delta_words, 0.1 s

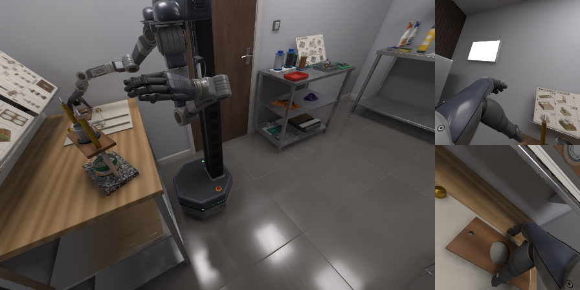R -974 488 1063, 0 100 0, -89 0 -45, 96, tips 15 -11 123, 23 103 125, 7 105 125, -10 40 66, -21 39 59. L -213 165 447, -96 26 -13, 8 67 73, 96, tips 15 12 123, 21 -106 124, 4 -106 125, -13 -107 122, -28 -104 102. Base. Camera 1385, -3 62 78, 100 5 0

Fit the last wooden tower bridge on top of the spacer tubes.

R right 1 down 17 tipaway 0t500501500i500501500m500500500r500500499l500500500 L right 0 B500500500
